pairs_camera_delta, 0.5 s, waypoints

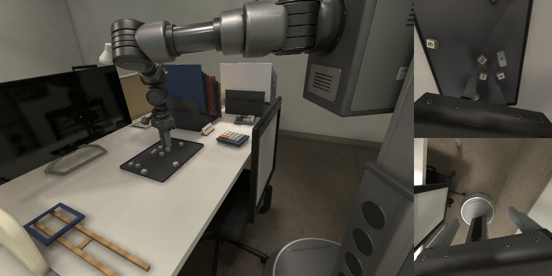R 597 -262 799, 6 90 43, 100 -9 4, 110. L -175 23 878, 7 90 43, -70 -27 66, 24. Camera 1184, -6 -90 -43

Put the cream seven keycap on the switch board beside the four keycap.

R: position x=+0 y=+0 z=+0 | L: position x=+1 y=+21 z=+13 rotation rx=+0.3 ry=-0.2 rz=+0.4
